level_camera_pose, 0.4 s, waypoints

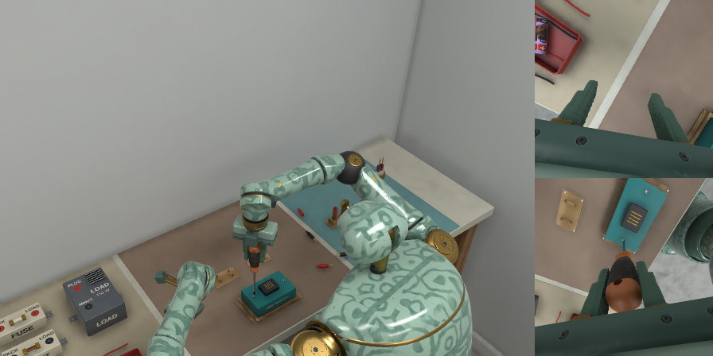R -7 1153 1135, 0 100 0, 96 0 -27, 33. L -201 1242 994, -27 94 21, 60 -1 80, 66. Base. Camera 1373, 1 61 79, 100 -2 0
R498788534500600500596500473033 L450811499473594521560499580066 B500500500

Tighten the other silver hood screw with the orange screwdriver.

R498788534500600500580500560000
